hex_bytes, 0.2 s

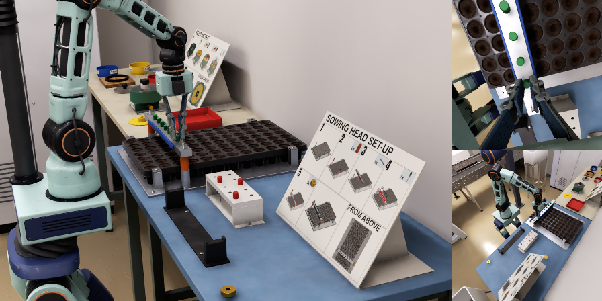R -164 623 1913, 0 100 0, 93 0 35, 13. Base. Camera 1656, -1 34 94, 100 4 0

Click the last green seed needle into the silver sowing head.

7FC80C870800800800FFF800800800
